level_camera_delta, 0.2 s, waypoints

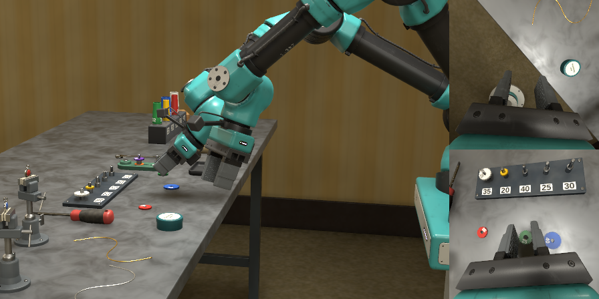R -153 478 1845, -72 69 3, 4 0 100, 26. L -10 401 1452, -32 93 -17, -47 0 88, 44. Camera 550, 0 23 97, 100 -1 0

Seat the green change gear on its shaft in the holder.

R413501547500500501494 L500500500
